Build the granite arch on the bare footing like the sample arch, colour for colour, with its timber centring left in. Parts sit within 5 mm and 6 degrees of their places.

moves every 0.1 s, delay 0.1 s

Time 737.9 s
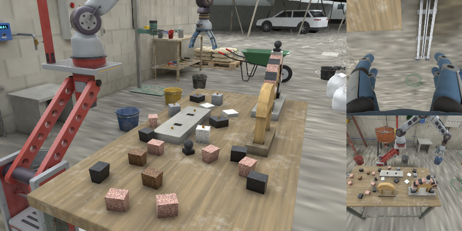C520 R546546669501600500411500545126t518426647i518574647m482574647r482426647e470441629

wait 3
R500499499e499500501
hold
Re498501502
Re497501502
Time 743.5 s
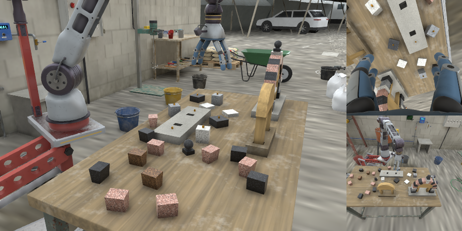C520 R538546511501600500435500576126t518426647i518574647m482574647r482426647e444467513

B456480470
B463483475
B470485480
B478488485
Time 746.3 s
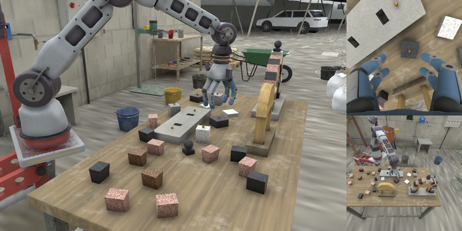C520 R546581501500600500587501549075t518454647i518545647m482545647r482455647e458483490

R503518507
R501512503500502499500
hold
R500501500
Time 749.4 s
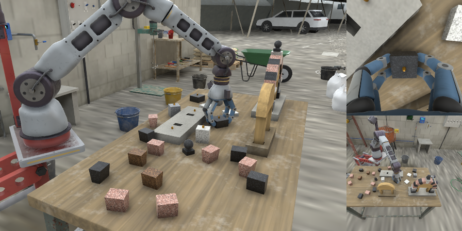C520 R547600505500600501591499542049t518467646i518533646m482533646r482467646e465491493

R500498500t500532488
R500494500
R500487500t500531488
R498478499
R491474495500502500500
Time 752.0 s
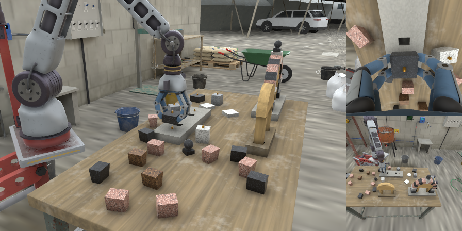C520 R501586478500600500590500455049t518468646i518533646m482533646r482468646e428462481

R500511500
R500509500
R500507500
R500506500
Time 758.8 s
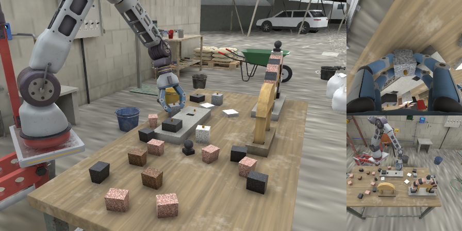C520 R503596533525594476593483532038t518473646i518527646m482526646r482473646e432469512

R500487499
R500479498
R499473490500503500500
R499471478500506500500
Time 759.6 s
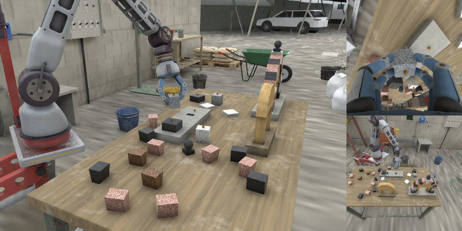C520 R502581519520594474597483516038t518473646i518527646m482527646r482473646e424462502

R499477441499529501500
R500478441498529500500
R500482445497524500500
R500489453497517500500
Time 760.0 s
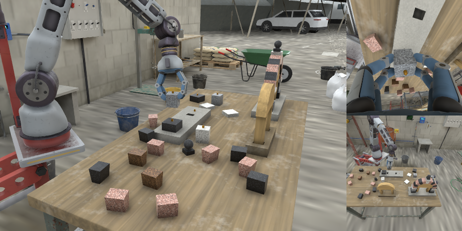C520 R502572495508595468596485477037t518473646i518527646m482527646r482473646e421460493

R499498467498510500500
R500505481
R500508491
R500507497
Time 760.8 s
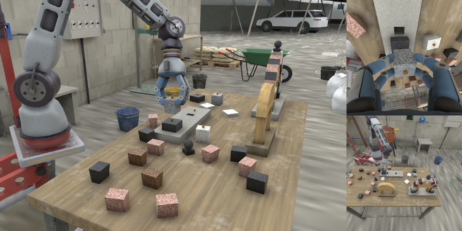C520 R501573479502594465591484461037t518473646i518527646m482527646r482473646e423460488

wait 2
R499504500
R499509500
R499512500
R499512500
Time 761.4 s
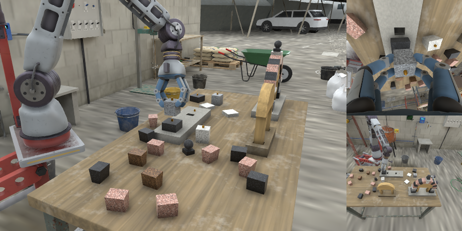C520 R501575479502594465591483461037t518473646i518527646m482527646r482473646e424461488

R499512500
R500510500
R500508500
R500506500501500500500
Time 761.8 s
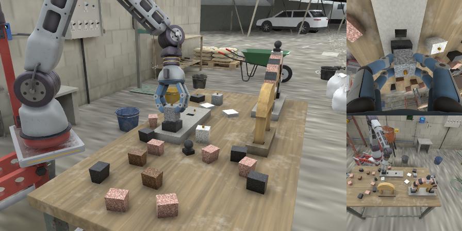C520 R501580479502594465591484461037t518473646i518527646m482527646r482473646e426462489

R500504500
R500502500
hold
hold
R500501500t500487501i500502500m500503500r500498500
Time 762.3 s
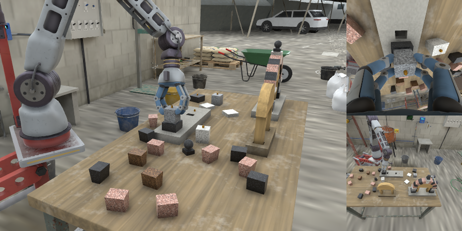C520 R501581479502594466591484461037t518473646i518527646m482527646r482473646e428462489

Rt500475499i500516501m500516501r500484501
Rt500473500i500517502m500517502r500482502
Rt500483499i500518501m500518501r500482501
R500501500t500502500i500511499m500510499r500491499
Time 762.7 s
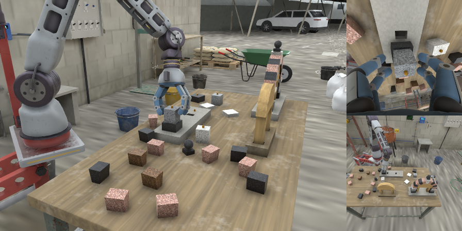C520 R501581479502594466591484461075t518449646i518540647m482540647r482459647e428462489

Rt500509501i500502499m500502499r500499499
Rt500509501i500498499m500498499r500503499
Rm500497500r500503500
hold
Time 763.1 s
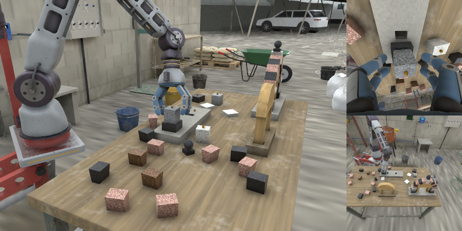C520 R501582479502594466591484461072t518457646i518545646m482545646r482456646e428462489

Ri500499500
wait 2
R500496501t500497500i500502500m500503500r500497500
R500490502
R500482505t500497500
R501478509
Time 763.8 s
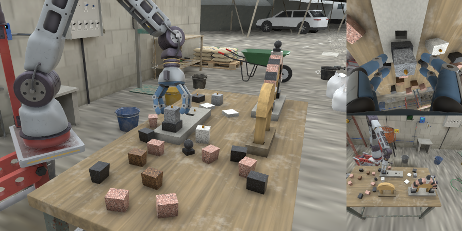C520 R501580479502594466591484461073t518456646i518545646m482545646r482455647e427462489

R505484522
R510494536
R516502551502502500500
R518504560504503499500
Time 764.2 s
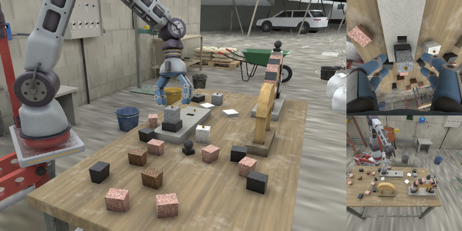C520 R503574488502594466591484461075t518454646i518545646m482546646r482454646e426462491

R520506566506505499500
R520505567508506498500
R521506566509507498500
R520505566509507499500
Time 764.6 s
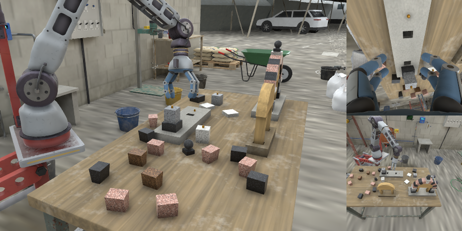C520 R511576513501596472588486455075t518454646i518545646m482546646r482454646e434467501

R521506566509507499500
R520505566509507499500
R520506566509507499500
R520506566509507499500
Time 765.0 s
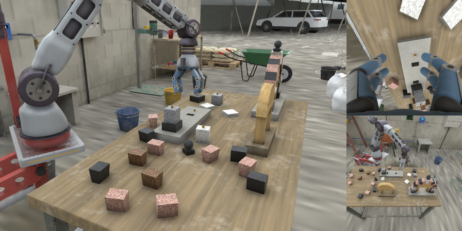C520 R519578540501599484583490445075t518454646i518545646m482546646r482454646e442475512

R521506566509507499500
R520507565508506500500
R519511563507505500500
R517513557505503500500
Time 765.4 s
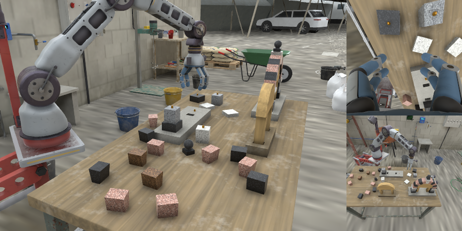C520 R527580567500600495577497436075t518454646i518545646m482546646r482454646e451487523

R513515541503502500500
R508515525
R504512511
R502508505
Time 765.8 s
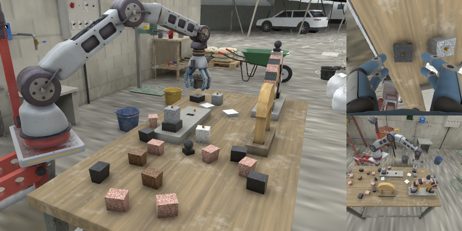C520 R532586585499600499575500434075t518454646i518545646m482546646r482454646e457501533

hold
R500501501
hold
hold
hold
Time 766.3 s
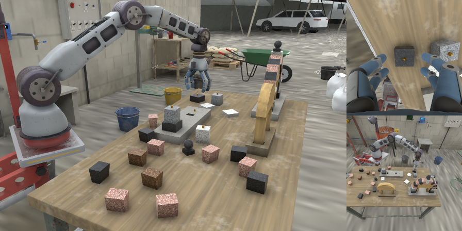C520 R533588587500600500575500434075t518454646i518545646m482546646r482454646e458503534

R500506499501500499500
R500513499
R500519500501501500500
R500520501
R500519500
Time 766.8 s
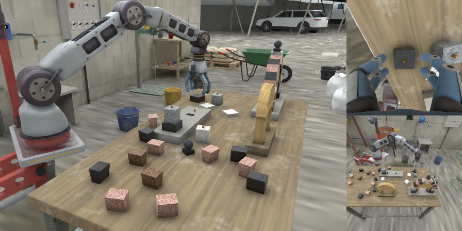C520 R533592587500600501575500434075t518454646i518545646m482546646r482454646e458503534

R500516500
R500512500
R500508500
hold
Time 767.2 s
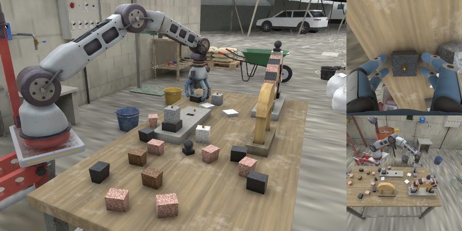C520 R533599587500600501574501433075t518454646i518545646m482546646r482454646e459505535

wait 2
Rt500502500i500498500m500498500r500502500
Rt500506500i500494500m500494500r500505500
Rt500509500i500491500m500491500r500509500
Rt500511500i500489500m500489500r500511500
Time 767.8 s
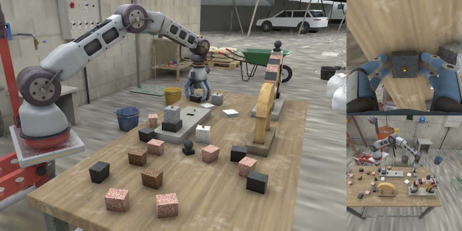C520 R533600587500600501574501433071t518456646i518544646m482544646r482456646e459506535

Rt500511500i500488500m500488500r500512500
Rt500503500i500496500m500496500r500504500
Rt500512497i500481496m500481496r500518496
Rt500525492i500464488m500464488r500535488
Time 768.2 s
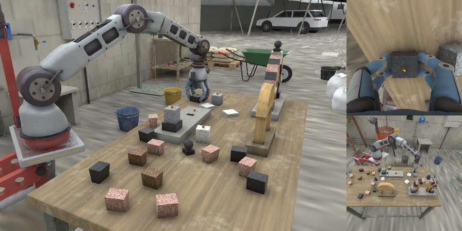C520 R533600587500600501574501433051t518467646i518534646m482534646r482467646e459506535

Rt500533488i500454480m500454480r500545480
R500496500t500532488
R500492499m500456481
R500485495
R499481488
R497479473500498500500
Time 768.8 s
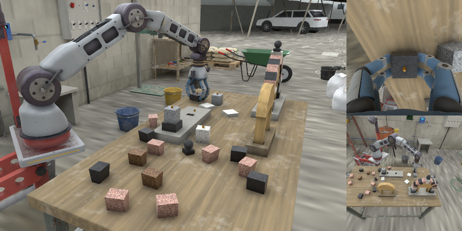C520 R533597586500600501574501433049t518468646i518533646m482533646r482468646e459504534

R495480457500496500500
R493480444500494500500
R492482440500492500500
R492483438499490500500
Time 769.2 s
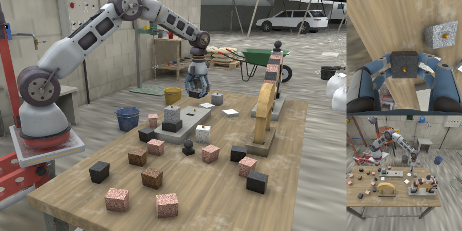C520 R531590571500600501577500437049t518468646i518533646m482533646r482468646e455492525

R492483437499489500500
R492482437499489500500
R492484438499490501500
R493490447499493501500
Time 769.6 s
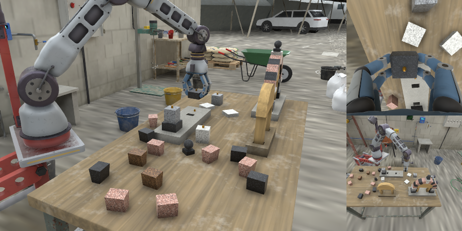C520 R528583545501600501586500449049t518468646i518533646m482533646r482468646e449480510

R494497457500496501500
R496504473500498500500
R498508485
R500509495
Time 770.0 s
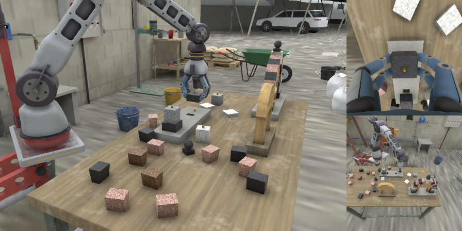C520 R525581527500600501589500455049t518468646i518533646m482533646r482468646e445474501

R500506498
hold
hold
hold
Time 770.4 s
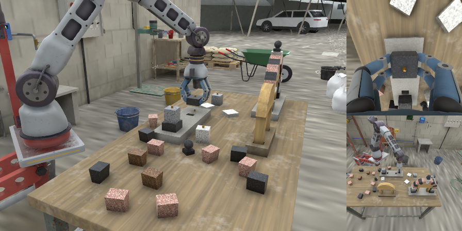C520 R525584526500600500589500455049t518468646i518533646m482533646r482468646e446475501

hold
hold
R500499501
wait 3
R500504500
R500509500
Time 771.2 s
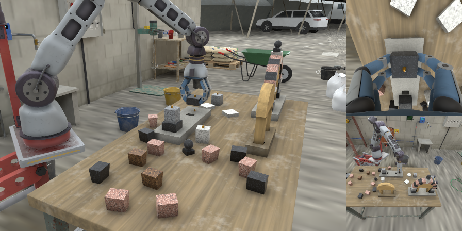C520 R525584526500600500589500455049t518468646i518533646m482533646r482468646e446475501

R500512499
R500512499
R500511500
R500510500
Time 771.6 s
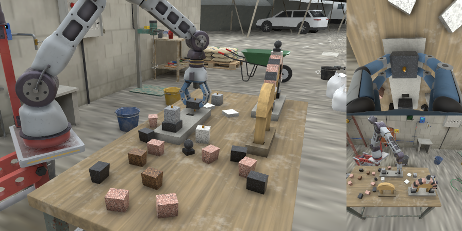C520 R525588526500600500589500455049t518468646i518533646m482533646r482468646e448476502

R500507500
R500506500
R500504500
R500502500
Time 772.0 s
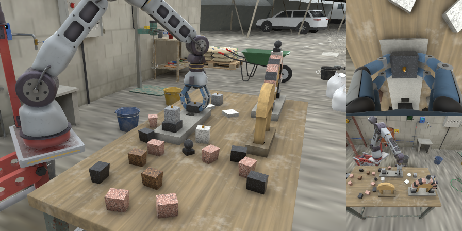C520 R525592526500600500589500455049t518468646i518533646m482533646r482468646e449477502

hold
hold
Rt500484500i500503500m500504500r500495500
Rt500473499i500518501m500518501r500482501
Rt500470498r500482500
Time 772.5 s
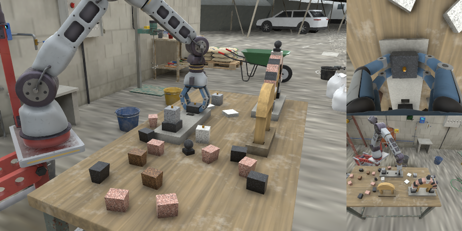C520 R525592526500600500589500455050t518467646i518533646m482533646r482467646e449478502

Rt500485499i500518500m500518500r500482500
R500501500t500505500i500506499m500505499r500494499
Rt500513502i500498499m500498499r500502500
R500501500i500495500m500495500r500506500
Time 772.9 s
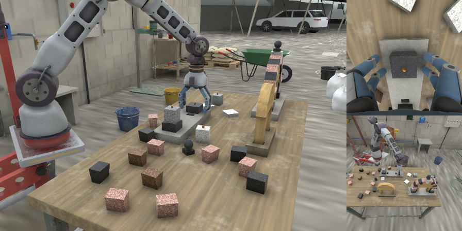C520 R525593526500600500589500455093t518442645i518551647m482551647r482448646e449478502

Rt500506501m500496500
hold
hold
hold
R500496500t500498500i500498500m500498500r500502500
